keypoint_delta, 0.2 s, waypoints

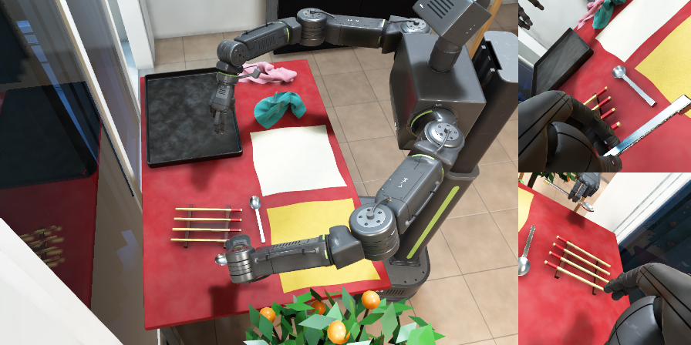R -92 945 891, 0 100 0, -35 0 -94, 81, tips 13 -11 103, 20 89 104, 5 90 105, -8 34 55, -18 33 50. L -30 1049 487, 0 100 0, 14 0 -99, 5, tips 12 -31 104, 20 -48 106, 5 -49 105, -8 -35 47, -18 -35 43. Base. Camera 1161, 1 81 59, 100 -1 0

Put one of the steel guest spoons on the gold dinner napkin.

R500500500t500500500i500500500m500500500r500500500l500500500 L503500502499500505499500495t502486495i498508497m500507497r500501501l500500500
